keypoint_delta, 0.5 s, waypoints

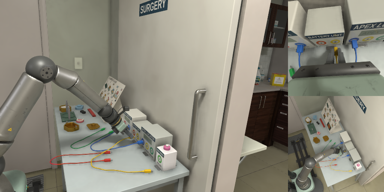R -49 492 997, 60 75 29, 44 0 -90, 11. Camera 549, 1 25 97, 100 -5 0

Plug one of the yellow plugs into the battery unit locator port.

R509500504505500490495500510
